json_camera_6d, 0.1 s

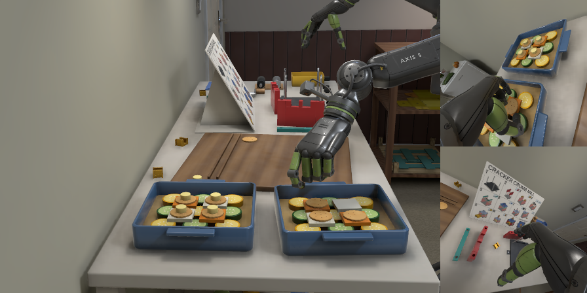R 308 -303 1705, 2 95 31, -88 -13 45, 96, tips 15 -12 123, 21 106 124, 4 106 125, -13 107 122, -28 104 102. L 177 78 1110, 1 95 31, 72 -22 65, 29, tips 16 -16 107, 16 -77 108, 6 -43 69, -10 -41 60, -22 -41 54. Base. Camera 1367, -2 -95 -31
{"right": {"position": [0.308, -0.303, 1.705], "rotation": [-0.465, 0.288, -0.837, -0.885, -0.125, 0.449], "gripper": 0.096, "thumb": [0.015, -0.012, 0.123], "index": [0.021, 0.106, 0.124], "middle": [0.004, 0.106, 0.125], "ring": [-0.013, 0.107, 0.122], "little": [-0.028, 0.104, 0.102]}, "left": {"position": [0.177, 0.078, 1.110], "rotation": [-0.690, -0.214, 0.691, 0.723, -0.219, 0.655], "gripper": 0.029, "thumb": [0.016, -0.016, 0.107], "index": [0.016, -0.077, 0.108], "middle": [0.006, -0.043, 0.069], "ring": [-0.010, -0.041, 0.060], "little": [-0.022, -0.041, 0.054]}, "base": [0.000, 0.000, 0.000]}

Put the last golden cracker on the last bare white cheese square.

{"right": {"position": [0.308, -0.302, 1.706], "rotation": [-0.465, 0.286, -0.838, -0.885, -0.125, 0.449], "gripper": 0.096, "thumb": [0.015, -0.012, 0.123], "index": [0.021, 0.106, 0.124], "middle": [0.004, 0.106, 0.125], "ring": [-0.013, 0.107, 0.122], "little": [-0.028, 0.104, 0.102]}, "left": {"position": [0.172, 0.065, 1.135], "rotation": [-0.671, -0.220, 0.708, 0.741, -0.215, 0.636], "gripper": 0.030, "thumb": [0.016, -0.016, 0.107], "index": [0.016, -0.077, 0.108], "middle": [0.006, -0.044, 0.073], "ring": [-0.010, -0.039, 0.064], "little": [-0.021, -0.039, 0.058]}, "base": [0.000, 0.000, 0.000]}
